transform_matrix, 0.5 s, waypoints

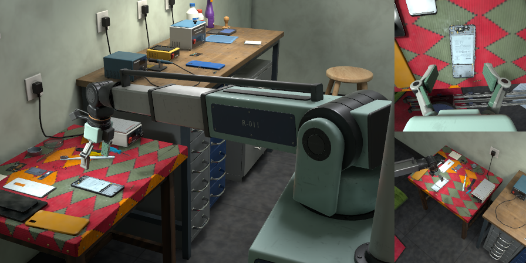R 815 -318 99, 20 -2 -98, -6 -100 0, 87. Base. Camera -46 848 797, 37 -84 -39, -91 -41 0
matrix: 0.977 -0.060 0.204 0.815 -0.058 -0.998 -0.017 -0.318 0.205 0.005 -0.979 0.099; gripper: 0.087
base: 0.000 0.000 0.000

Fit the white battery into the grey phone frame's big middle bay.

matrix: 0.977 -0.060 0.202 0.800 -0.058 -0.998 -0.016 -0.313 0.203 0.004 -0.979 0.123; gripper: 0.096
